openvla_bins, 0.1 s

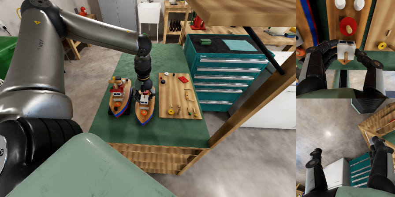R 509 235 234, 0 66 75, -84 -41 36, 126, tips 0 -75 145, 23 74 147, 0 74 147, -23 74 147. L -22 -4 673, 0 66 75, 100 7 -7, 39, tips 0 30 144, 23 -27 146, 0 -27 147, -23 -27 146. Base. Head 33 48. Camera 1466, 0 -67 -75

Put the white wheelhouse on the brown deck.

128 128 128 128 128 128 255 128 128 128 128 128 128 128 128 128 128 128 128 128 128 128 128 128 128 79 128 139 130 128 122 129 128 121 129 128 122 129 128 128 128 128 128
